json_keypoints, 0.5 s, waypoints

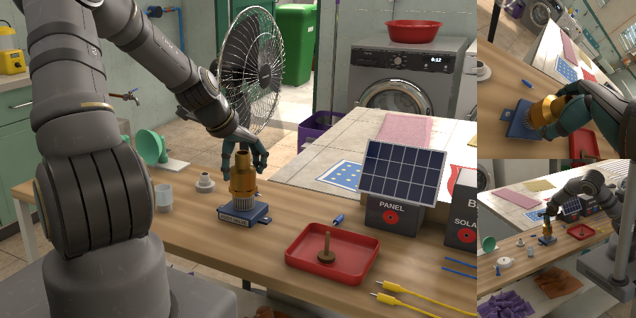R 512 95 105, -2 0 -100, 91 -42 -2, 62, tips 13 2 104, 17 76 105, 3 77 106. Base. Camera -226 -348 494, 79 48 -39, 51 -86 -2
{"arm": {"points": [514.4, 94.9, 224.7, 474.8, 112.1, 105.5, 548.9, 77.7, 103.9], "thumb": [12.7, 2.1, 104.3], "index": [17.4, 76.2, 105.5], "middle": [3.5, 76.8, 105.7]}, "base": [0.0, 0.0, 0.000]}

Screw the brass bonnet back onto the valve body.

{"arm": {"points": [513.0, 94.8, 225.5, 472.6, 84.1, 105.8, 551.5, 105.3, 105.1], "thumb": [12.6, 1.7, 104.4], "index": [17.4, 76.0, 105.5], "middle": [3.5, 76.5, 105.7]}, "base": [0.1, 0.1, 0.000]}
